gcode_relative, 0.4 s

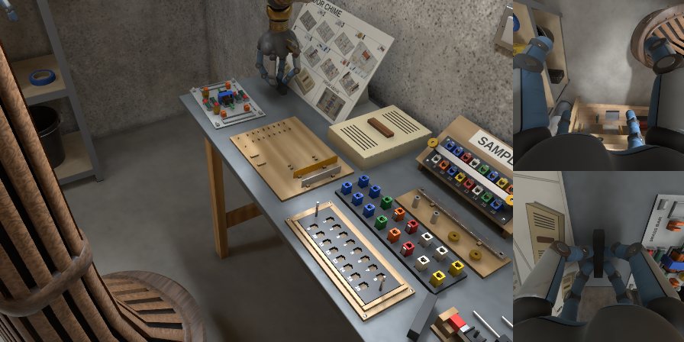R 800 -97 52, 1 0 -100, -30 96 0, 27, tips 0 -24 178, 23 2 178, 2 23 178, -23 -2 178. L 293 654 277, 0 0 -100, 39 -92 0, 195, tips 0 110 179, 110 0 179, 0 -110 179, -110 0 179. Base. Camera -300 -779 788, 61 43 -66, 57 -82 0

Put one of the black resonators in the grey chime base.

T1 G91 G1 X-24.1 Y1.5 Z23.6 A0.1 B0.2 C8.5 S12.5
T1 M100 (index) 0.0 -1.0 0.0
T1 M100 (middle) -1.4 0.0 -0.7
T1 M100 (ring) 0.0 1.3 -0.4
